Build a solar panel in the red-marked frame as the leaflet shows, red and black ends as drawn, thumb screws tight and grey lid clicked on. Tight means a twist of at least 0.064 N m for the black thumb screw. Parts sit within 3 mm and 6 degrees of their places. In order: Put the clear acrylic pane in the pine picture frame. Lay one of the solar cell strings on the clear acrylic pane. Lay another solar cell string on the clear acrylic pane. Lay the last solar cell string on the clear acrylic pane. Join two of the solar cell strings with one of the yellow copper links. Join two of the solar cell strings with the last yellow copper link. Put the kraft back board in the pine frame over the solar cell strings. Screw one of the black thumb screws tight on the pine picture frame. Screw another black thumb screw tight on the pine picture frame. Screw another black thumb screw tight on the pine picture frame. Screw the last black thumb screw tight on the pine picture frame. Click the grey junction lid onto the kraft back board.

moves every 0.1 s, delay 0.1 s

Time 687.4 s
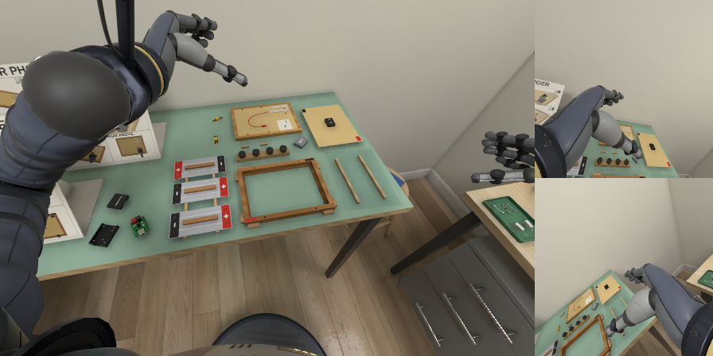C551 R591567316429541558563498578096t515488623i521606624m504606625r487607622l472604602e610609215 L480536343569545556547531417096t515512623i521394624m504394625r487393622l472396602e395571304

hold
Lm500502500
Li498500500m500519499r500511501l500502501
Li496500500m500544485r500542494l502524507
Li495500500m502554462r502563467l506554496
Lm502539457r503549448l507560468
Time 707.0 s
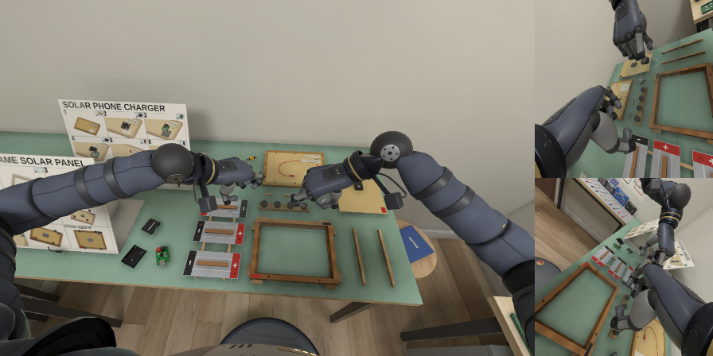C551 R526620323488599500401488495026t519518606i516576608m506544575r490540566l479539559e610594272 L483620332510599506416512447026t517482606i516425607m506457574r490460566l479461560e384579290

R498499499
L506499499
hold
hold
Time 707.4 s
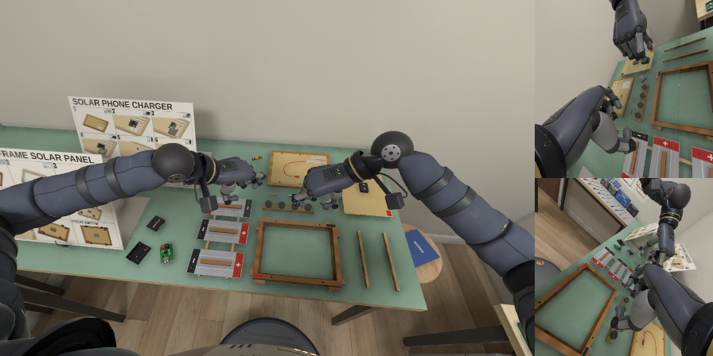C551 R526620323488599500401488495026t519518606i516576608m506544575r490540566l479539559e609594273 L484620332510599506416512447026t517482606i516425607m506457574r490460566l479461560e383579289

Rt498503497
hold
hold
R508512492 L516510490502499499500 B500500500
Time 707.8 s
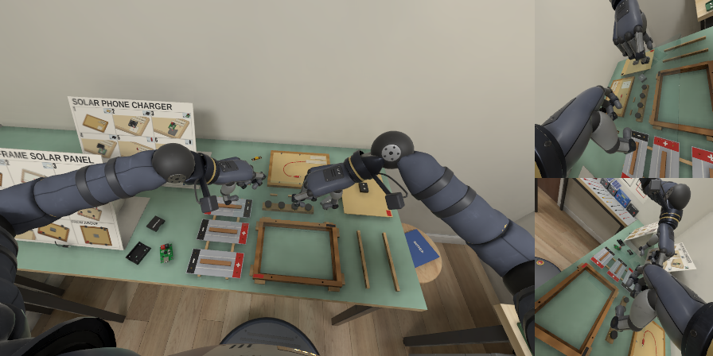C551 R526620323488599500401488495026t519518606i516576608m506544575r490540566l479539559e609594273 L484620332510599506416512447026t517482606i516425607m506457574r490460566l479461560e383579289

R519524485502499500500 L528522483503499499500t504498498
R522529483503499500500 L531527482503499500500
R519529485503499501500 L527527484503499500500
R516529487503500501500 L524528485504499499500
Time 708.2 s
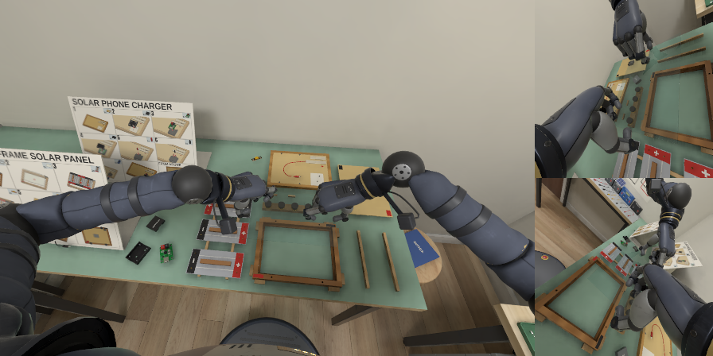C551 R535630318488599503401489494026t519518606i516576608m506544575r490540566l479539559e614595264 L492629327509599510416513447026t517482606i516425607m506457574r490460566l479461560e388587290

R514529487503500500500 L523529486
R514529487 L523528487502499499500
R515529487 L524528486
R516529487 L525528486
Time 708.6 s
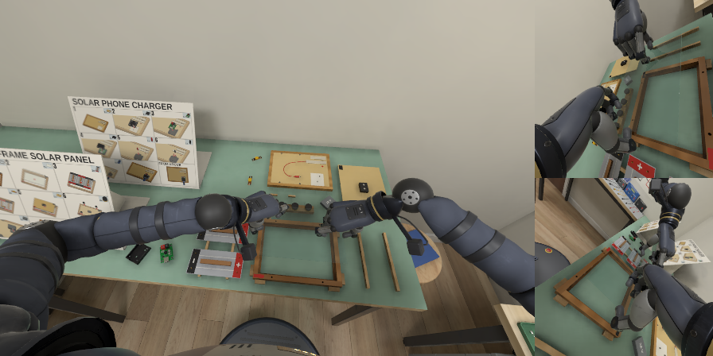C551 R543643312489599506401489494026t519518606i516576608m506544575r490540566l479539559e620595253 L501642322510599513417515447026t517482606i516425607m506457574r490460566l479461560e396598287

R515529487 L524528487
R511529489t498503498 L520528489
R506528492 L515527491
R501522496 L510520495
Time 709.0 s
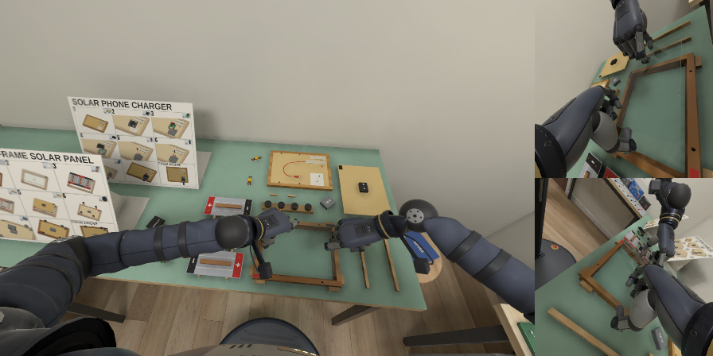C551 R550655308488599506401489494026t518518606i516576608m506544575r490540566l479539559e621595245 L508655317510599513417515447026t517482606i516425607m506457574r490460566l479461560e403607284

R497514498 L506513497
R495509499 L505509498500500499500
R495507500 L505506499
R495503500500500499500 L504504499500500498500e502501500
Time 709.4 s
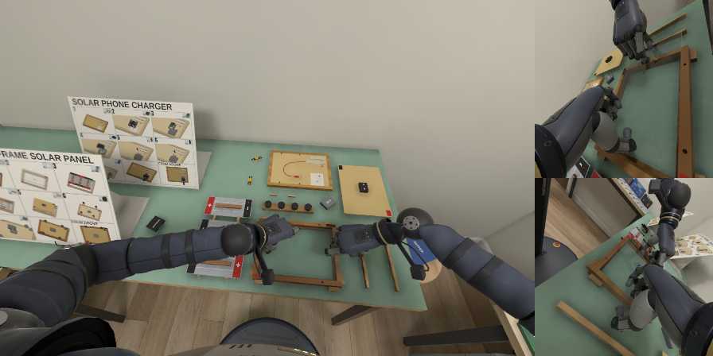C551 R551662307489599506401489494026t518518606i516576608m506544575r490540566l479539559e620597244 L509661317510599513417515447026t517482606i516425607m506457574r490460566l479461560e405610281

R495500499500500498500 L504502498500499496500e500501498
R494497499499500497500 L504501499500499495500e498502496
R494494500499500495500 L504501499499500494500e498502494
R494494501500500496500t499503498 L504500501499500494500e499502496
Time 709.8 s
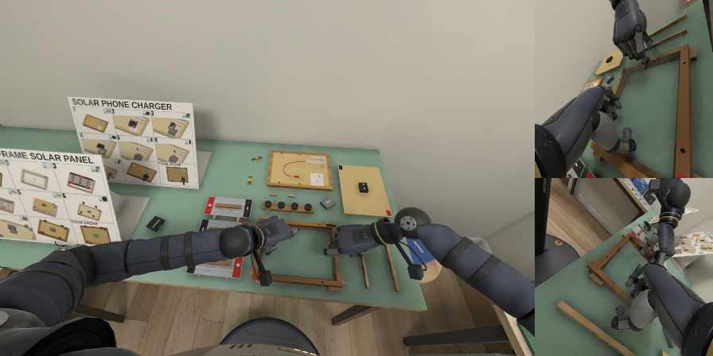C551 R551661307493600506400493494026t518518606i516576608m506544575r490540566l479539559e620597245 L509663317514598513417519447026t517482606i516425607m506457574r490460566l479461560e404610281

R495496502500499498500 L504499502
R496498503 L505498503500499498500
R496499504 L505498503
R496500504 L505498503
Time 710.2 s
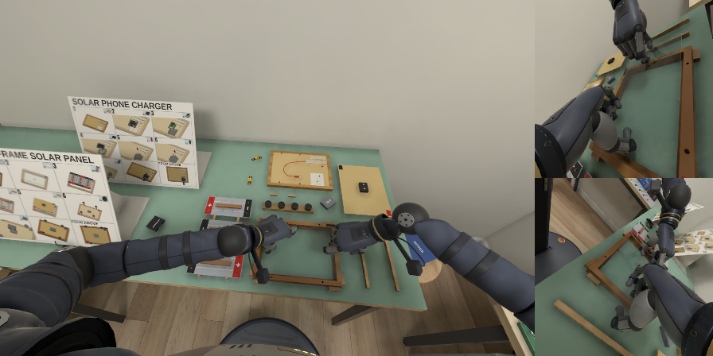C551 R552660309497600506400497494026t518518606i516576608m506544575r490540566l479539559e620597247 L509663318518598513418522447026t517482606i516425607m506457574r490460566l479461560e403610280

R495500503500500500500 L504498503
L504499502500500498500
R495501501500500500500 L505501501
R495502500 L505502500
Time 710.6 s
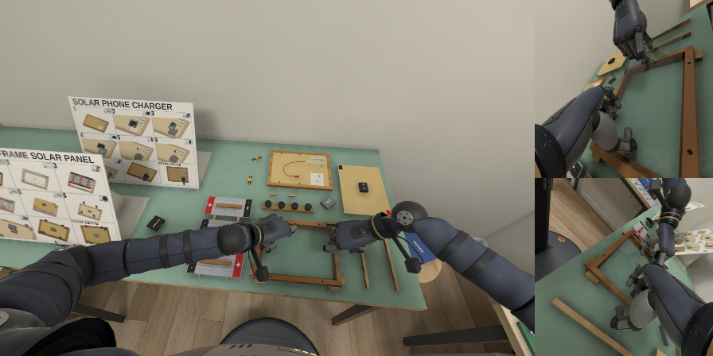C551 R552660310497600506400498494027t519518607i516576608m506544575r490540566l479539559e620598248 L509664319519597513418523447026t519482606i516425607m506457574r490460566l479461560e403610281

R495503499499500500500 L504502498
R495504497 L504501497
R495504497500500502500 L504501496500499500500
R495502497
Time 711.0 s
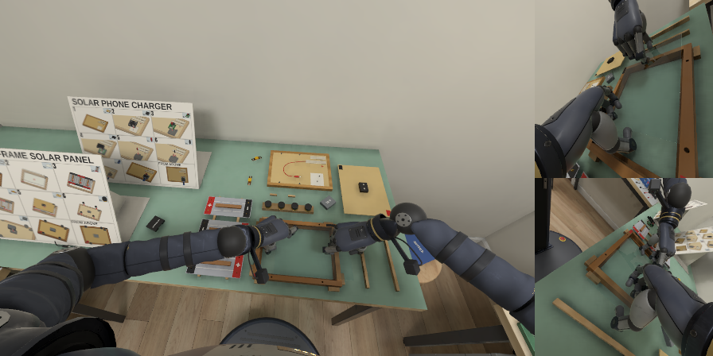C551 R551662309498600505400498494027t518518607i516576608m506544575r490540566l479539559e619598247 L509665318519597513418522447025t518481606i516425607m506457574r490460566l479461560e403610279

hold
Rt499504498
hold
R496500499
R499500499 L501497499t503499499
R503500499 L497497499
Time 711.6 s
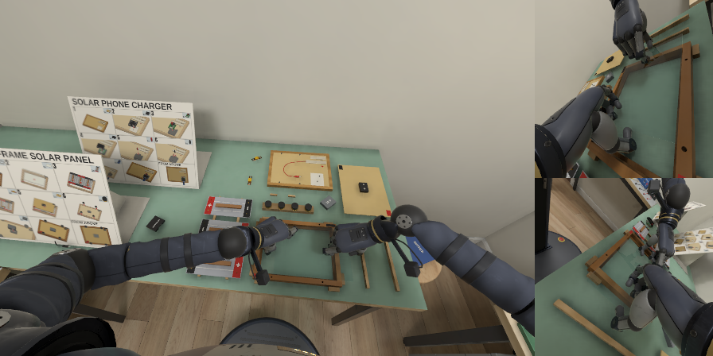C551 R551662308497600506400497494026t518518607i516576608m506544575r490540566l479539559e619598246 L509666318518598513418522447025t518481606i516425607m506457574r490460566l479461560e403611279

R505499499 L494497500t503499499
R507497499t499501499 L493497501
R506492499i500499500 L495490501
R503485499t499499500 L496481501500499500500t497501501
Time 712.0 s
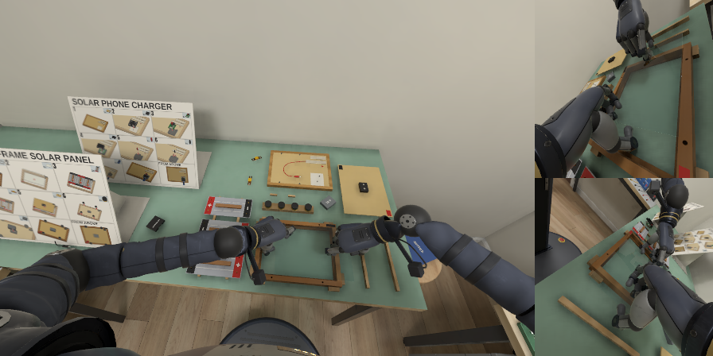C551 R553662308496600506400496494023t517521605i516576608m506544575r490540566l479539559e620597246 L507665317519597513419523446024t521480605i516425607m506457574r490460566l479461560e401609278

R501477501499502503500t499497502 L489475503499494501500t496502501
R501473502499505506500 L480474504497489502500
R501482502499507508500 L473482505496485502500
R500494502498508510500 L470492506496483503500t499500500e487495490
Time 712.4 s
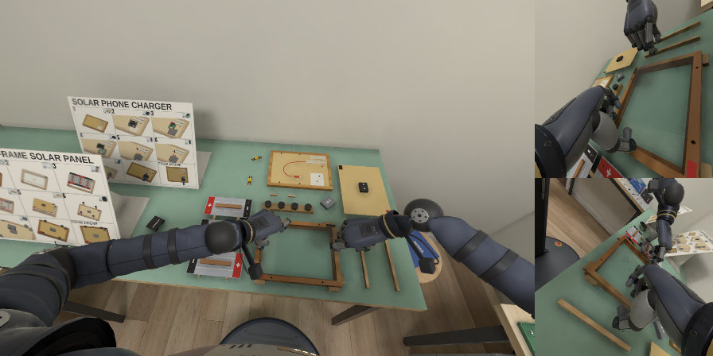C551 R554653308492600505400492497025t516519606i516575608m506544575r490540566l479539559e623593244 L502655319517598512423521439026t517482606i516425607m506457574r490460566l479461560e397607278

R500500503498509512500 L470497506496482503500e488496490
R501501504499509512500 L470497508496482503500
R501501503499508509500 L469498508496482503500
R500500502499506506500 L469497507496482503500
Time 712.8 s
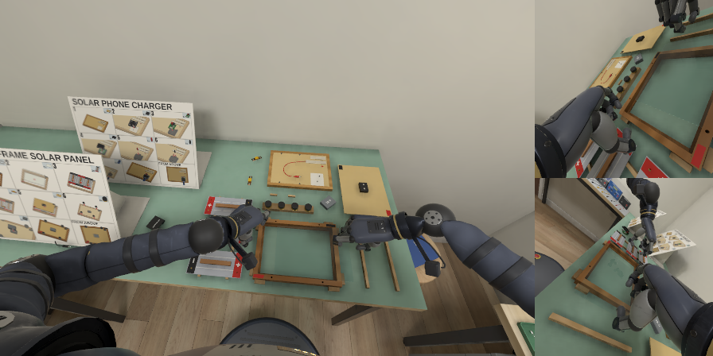C551 R554651309476597505404476511026t516519607i516575608m506544575r490540566l479539559e624593240 L488652321510599510442514420026t516482606i516425607m506457574r490460566l479461560e392605273

R499500501499504504500 L469498506496482503500
R500500501500502503500 L470498507496482503500
L470498508496482503500
L471497507496482503500
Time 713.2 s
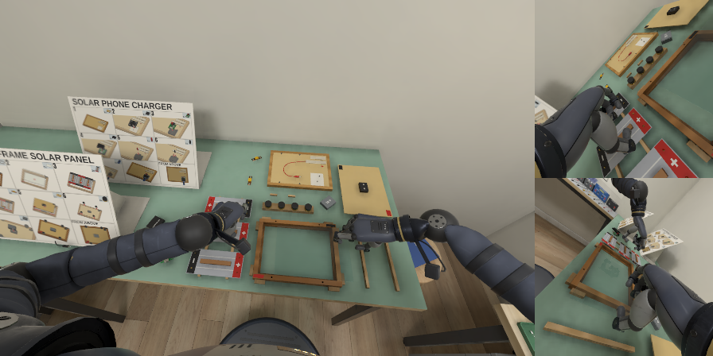C551 R554651310470595505406469517026t516519607i516575608m506544575r490540566l479539559e624594238 L475651324504600505465506406026t516482606i516425607m506457574r490460566l479461560e388603269

L476498505497486502500
L482498504498490501500e496494501
L488499503498493501500
L493499502499496501500
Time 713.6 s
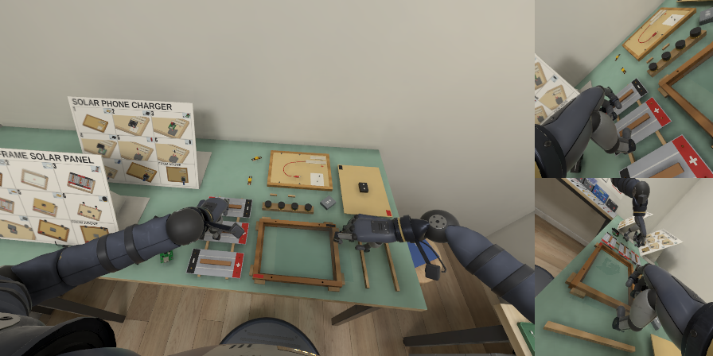C551 R554651310469595505407469517026t516519607i516575608m506544575r490540566l479539559e624594238 L464650326501600501486501401026t516482606i516425607m506457574r490460566l479461560e385601268

L496500501499498501500
hold
hold
hold
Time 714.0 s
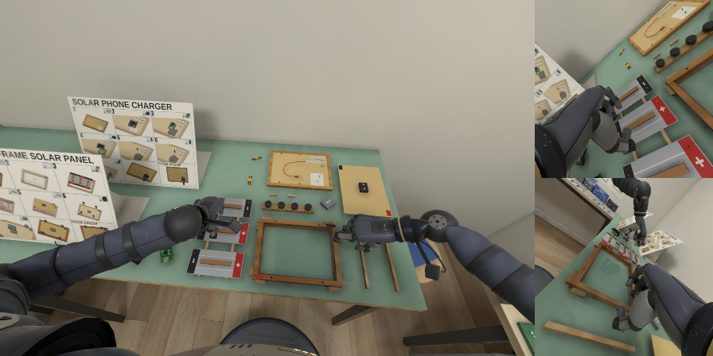C551 R554651310469595505406469517026t516519607i516575608m506544575r490540566l479539559e624594238 L462650327500600499490499400026t516482606i516425607m506457574r490460566l479461560e385601268

Rt504502501i500503502m500500501
Rt527515503i500518507m499499515r500500505l500500501
Rt546535497i503542505m498529545r499507531l500499513
Rt545553482i505557490m498582542r494547553l492520540
Rt522561469i508541487m499601511r494592532l483561538
